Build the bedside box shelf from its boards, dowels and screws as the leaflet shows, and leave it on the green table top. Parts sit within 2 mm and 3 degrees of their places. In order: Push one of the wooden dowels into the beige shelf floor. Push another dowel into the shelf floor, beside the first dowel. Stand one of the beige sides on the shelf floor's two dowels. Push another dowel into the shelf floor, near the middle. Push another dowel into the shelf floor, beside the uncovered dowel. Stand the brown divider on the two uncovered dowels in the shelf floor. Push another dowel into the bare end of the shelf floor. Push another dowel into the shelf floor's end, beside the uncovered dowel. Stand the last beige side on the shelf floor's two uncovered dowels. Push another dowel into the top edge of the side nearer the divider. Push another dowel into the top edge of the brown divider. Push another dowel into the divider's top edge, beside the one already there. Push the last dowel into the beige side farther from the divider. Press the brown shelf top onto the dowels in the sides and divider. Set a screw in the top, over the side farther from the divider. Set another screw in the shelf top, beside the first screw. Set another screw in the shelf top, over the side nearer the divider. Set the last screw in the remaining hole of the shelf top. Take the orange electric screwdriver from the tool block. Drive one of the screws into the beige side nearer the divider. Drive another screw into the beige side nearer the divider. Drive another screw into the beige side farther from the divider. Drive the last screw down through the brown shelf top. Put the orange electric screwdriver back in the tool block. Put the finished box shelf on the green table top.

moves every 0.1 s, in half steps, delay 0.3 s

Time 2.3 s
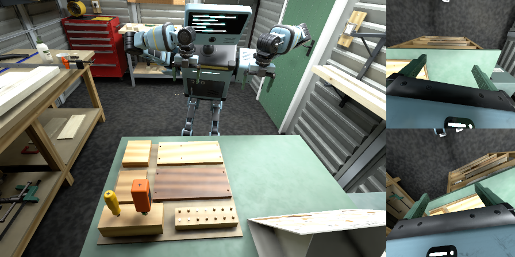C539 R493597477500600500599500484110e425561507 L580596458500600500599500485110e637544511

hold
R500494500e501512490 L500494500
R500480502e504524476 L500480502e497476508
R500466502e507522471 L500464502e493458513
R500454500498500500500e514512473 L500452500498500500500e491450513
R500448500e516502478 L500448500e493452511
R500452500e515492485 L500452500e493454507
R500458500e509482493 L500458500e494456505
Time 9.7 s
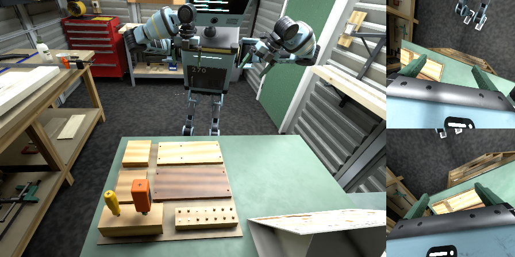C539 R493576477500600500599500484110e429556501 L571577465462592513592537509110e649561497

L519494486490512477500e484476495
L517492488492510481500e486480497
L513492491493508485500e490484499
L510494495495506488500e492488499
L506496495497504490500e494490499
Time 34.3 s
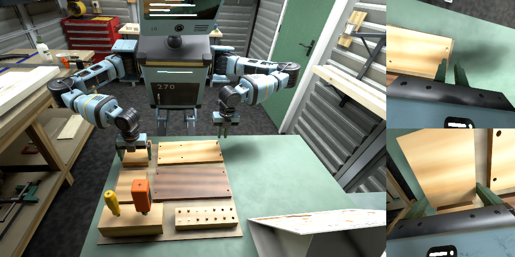C539 R441652391500600499600500507110e371589423 L539639416500600499600500506019e607572451

R524452504516546497500 L430450482483464536500e504488504
R539460508528576495500 L426446481481462538500e502490502
R549470510534590495500 L424444479482460540500e496494496
R551476509536594497500 L424444479482460540500e493492491
R553478509536594499500 L426442479480460540500
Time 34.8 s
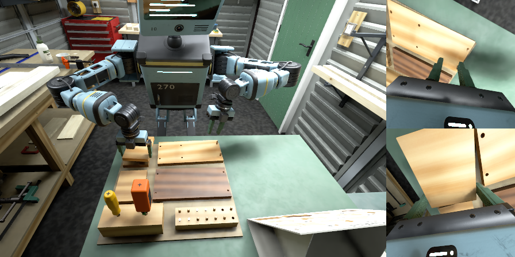C539 R443646392501600505599499489110e373587422 L525629413479597486593525528036e608570451

R553476507536594501500e519500490 L428444477482462540500
R551478509543592506500e521500490 L431462472485468534500
R551478509549588514500e531500487 L441484469488474527500
R551476507554584519500 L459502474494484517500
R551476507556582521500 L478514482
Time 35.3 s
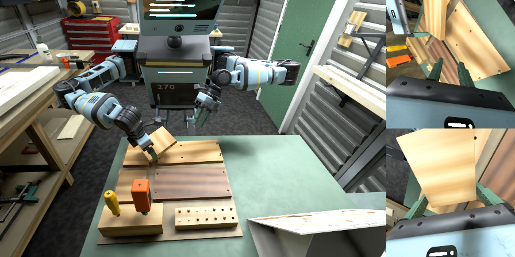C539 R457639394519594529555514418110e380587418 L505613407456579457562561550036e604569447

R549478508554578521500 L491512491
R545478506550570519500
R535484505538552515500
R524490502525536508500
R510494501512518503500
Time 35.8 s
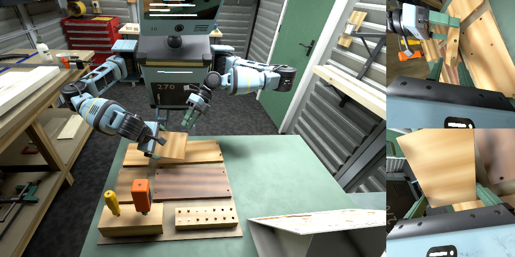C539 R471633396537579550478559423110e389588415 L495613401453571447547571553036e598572440

hold
R500498500500500500500
R500500500
hold
hold
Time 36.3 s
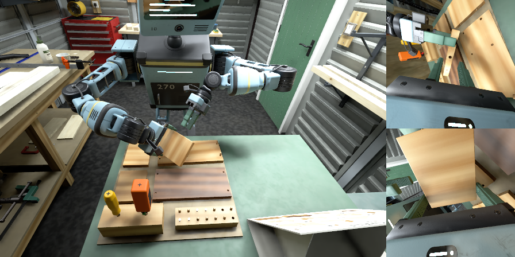C539 R476630397546571554454571446110e390589414 L495613401453571447547571553036e598572440

hold
R500500502
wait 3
L489516489498498498500
L478534474498496498500
L462554457500496498500
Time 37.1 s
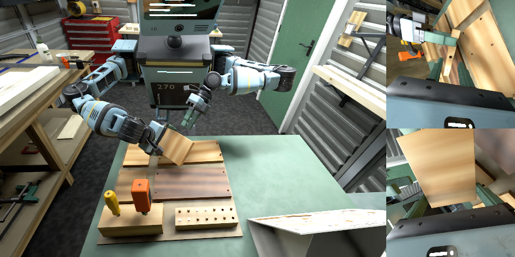C539 R477630397546571554454571446110e390589414 L495613401453571447547571553036e598572440

L455566446
L457566448e449536465
L464558455
L473540468
L484524481
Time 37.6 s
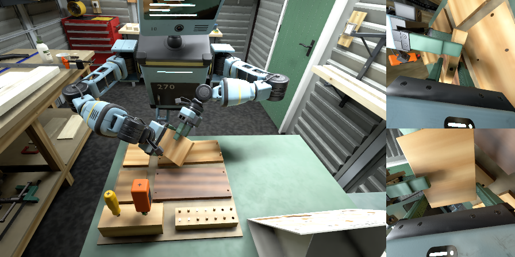C539 R476630397546571554454571446110e390589414 L487626391455571446547570554036e589579433

L493512493
hold
hold
L500500500498500500464
hold
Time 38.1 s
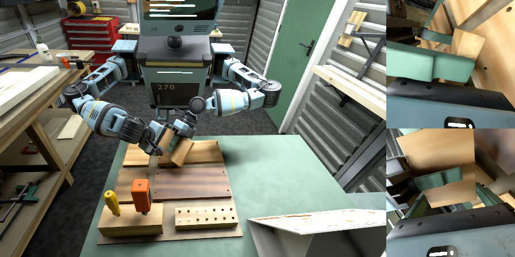C539 R477630397546571554454571446110e390589414 L482634384455571446547570554036e582584428

hold
hold
hold
hold
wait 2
L498496500
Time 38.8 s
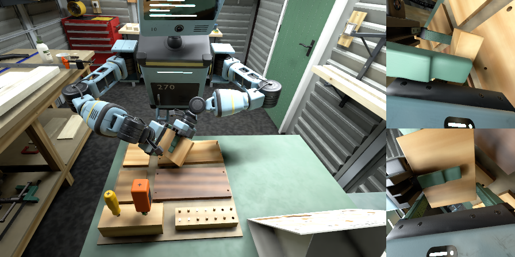C539 R476630397546571553454570446110e390589414 L482634385456571445547571553018e582585428

hold
hold
hold
R500500500500500500500
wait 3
R500502500500500500510
hold
R500498498
R495492494
R489482487
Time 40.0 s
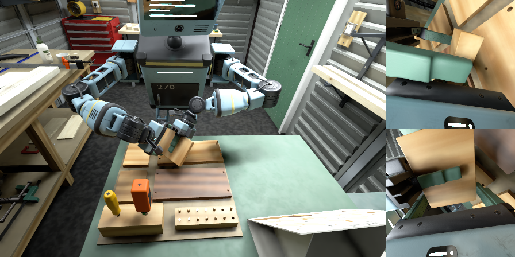C539 R476630397546571553454570446110e389589414 L482634384455571445547571553018e582584428

R480468476
R471460467498498498500 L511504507502504496500
R464460461492490497500 L536512521507512487500
R465474465481476494500 L561506529512522477500
R467506473469456489500 L588506540517530468500
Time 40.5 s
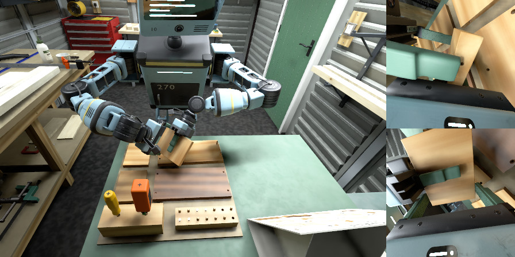C539 R474626394546571554454571446110e389588414 L481632384455570444545572553018e581584428

R466526477458440484500 L607506548521538464500
R466534477454434482500 L619506551522542460500
R468536477452434482500 L621506553522542458500e549458548
R468536477452434482500 L623506553524542456500e540468542
R468534475454432484500 L621504551524542458500e536478541
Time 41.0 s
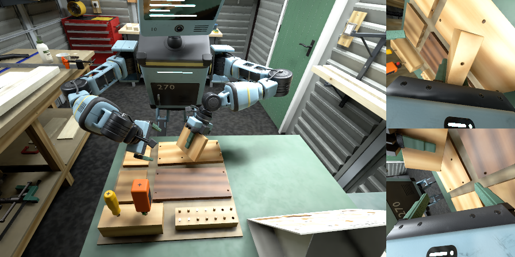C539 R464625386535580548487555418110e391585414 L503635394464587466575549545018e593575436

R468534475457430486500 L615504548522540460500e527484534
R468534477461428490500 L598508539519534466500e520488526
R466534477468424497500 L564516524512522477500
R466534477472422503500e504494498 L533518513507510487500
R468532477472422505500 L514512505503504494500
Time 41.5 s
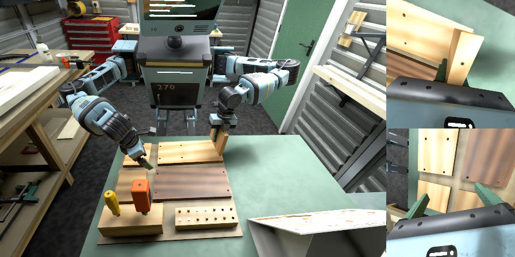C539 R455635379522593530550515415110e387587415 L534636408492599494598509517018e604567448

R468530475470422503500
R468532475472422503500
R470530477474430504500
R478524482478444504500
R485516487486460503500
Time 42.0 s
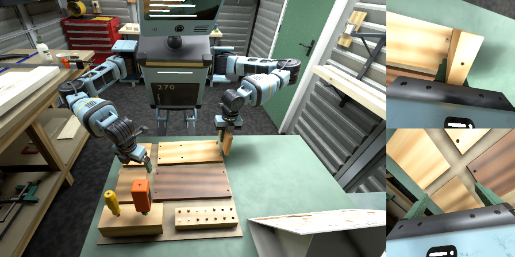C539 R446644372505599512595499470110e385587416 L541639410500600499600500510018e606568450

R491506493494482501500
hold
R500500500500500500500
hold
hold
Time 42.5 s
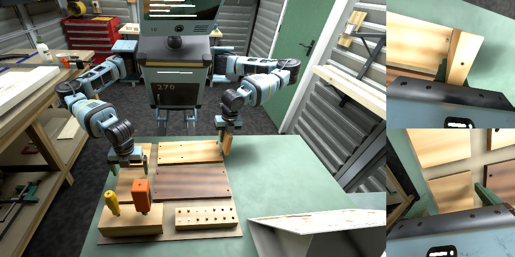C539 R441648369500600500600500508110e382588417 L541639410500600499600500510018e606568450

hold
hold
R500498500
L500500500
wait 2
L484504495
L469508493498500500500
L475512494
L488514497
